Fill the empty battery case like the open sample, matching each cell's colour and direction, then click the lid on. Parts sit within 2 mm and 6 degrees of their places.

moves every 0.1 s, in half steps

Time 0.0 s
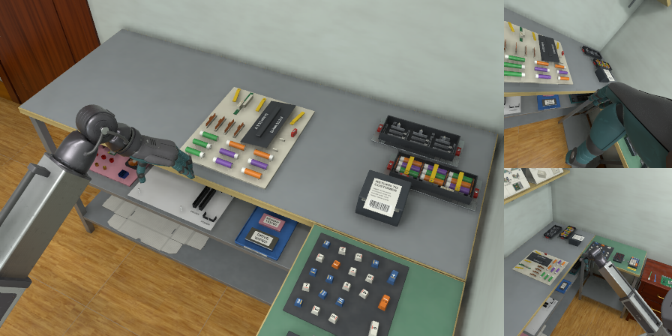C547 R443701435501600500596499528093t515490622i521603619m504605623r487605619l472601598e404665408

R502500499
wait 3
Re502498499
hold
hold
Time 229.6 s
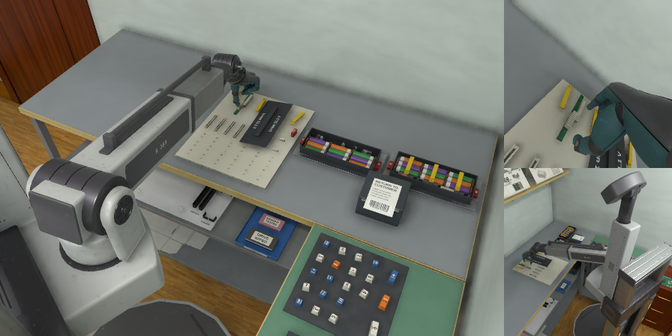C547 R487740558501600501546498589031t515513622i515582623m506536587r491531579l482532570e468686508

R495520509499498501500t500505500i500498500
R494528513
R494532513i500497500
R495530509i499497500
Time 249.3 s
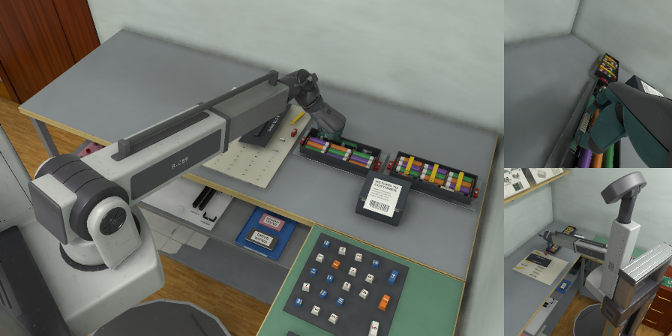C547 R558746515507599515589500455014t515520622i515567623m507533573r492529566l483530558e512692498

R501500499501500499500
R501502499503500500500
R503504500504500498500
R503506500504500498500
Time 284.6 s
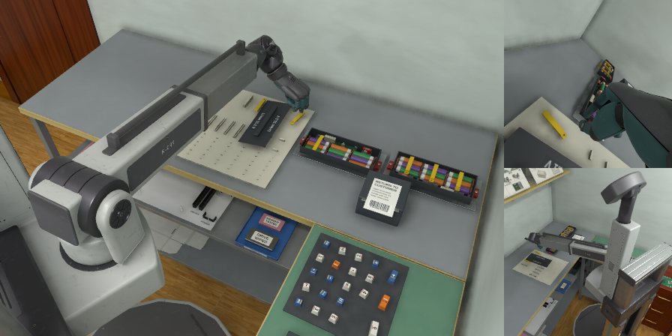C547 R532735533504600499591496459000t516540623i516560622m507536586r491532578l482532570e492682520

Ri499504501
R500500500
R501500499i499503500
Ri500497499
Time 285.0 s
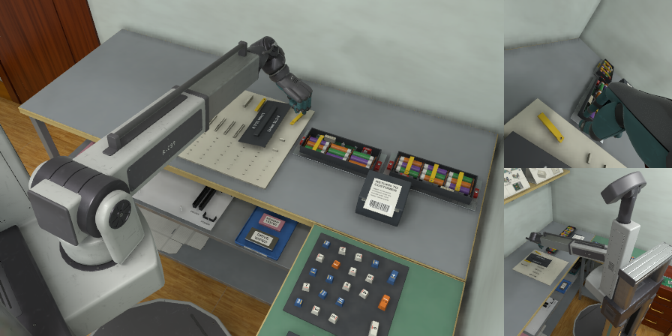C547 R533735533504600499591496458000t516540623i516563622m507537586r491532578l482532570e492683520

Ri500499500
Rt500502499i500503501
hold
Rt499501499i500499500
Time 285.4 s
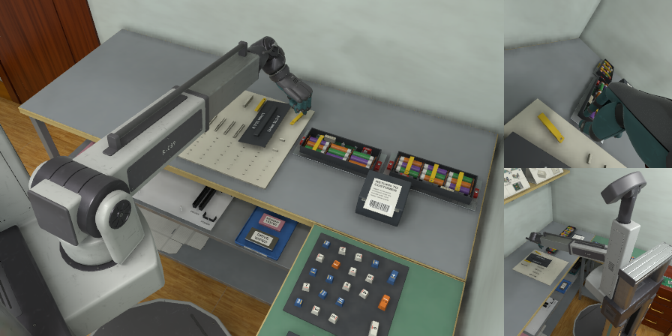C547 R533735533504600499591496458000t516540623i516564622m507537587r491532578l482532570e492683520

Ri500496499
Ri500495499
Rt500501499
Ri500503501
Rt500500499i500503501
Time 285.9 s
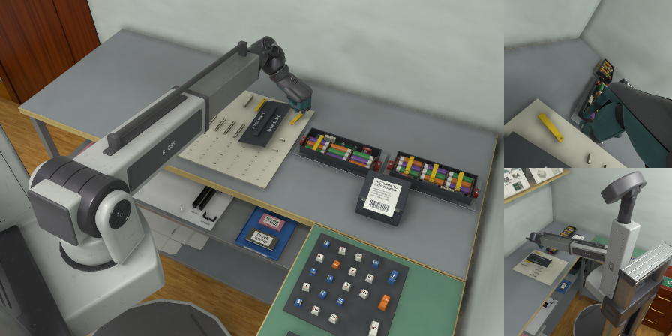C547 R533735533504600499591496458000t515539622i516560622m507536587r491532578l482532570e492683520

Ri500499500
Rt500499500i500496499
Ri501495499
hold
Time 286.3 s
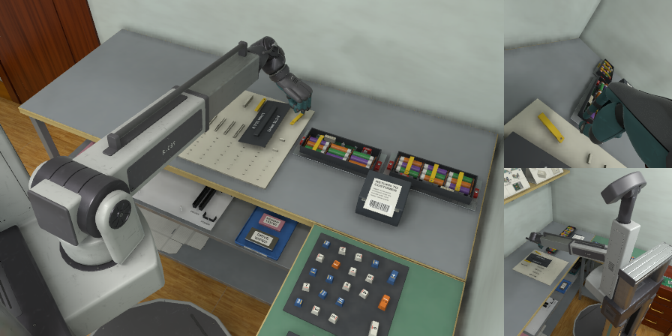C547 R533735533504600499591496458000t515538622i517557621m507536587r491532578l482532570e492683520

Ri500499500
Ri500498500
Ri500498499
Rt500499500i500502500
R495500506t500496500i499507501
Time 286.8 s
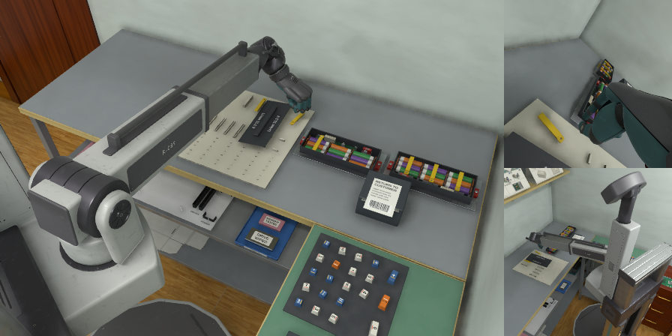C547 R533735533504600499591496458000t515537622i517556621m507536587r491532578l482532570e492683520

R485498513t500492500i498510502
R467498527t500491500i498509502
R452498538i499506501
R436500550
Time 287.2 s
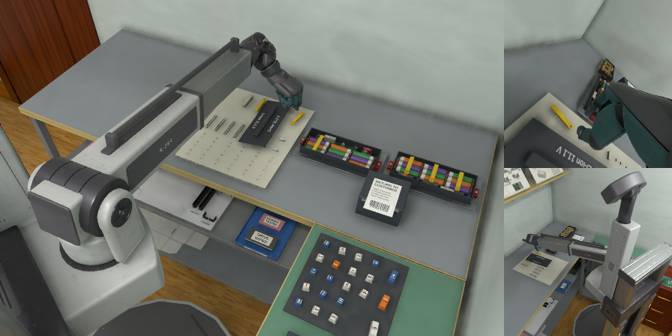C547 R526735538504600499591496458008t515529622i515567623m507536587r491532578l482532570e487683525

R421500557501502501500
R411510559
R411520556500502500500
R423530546
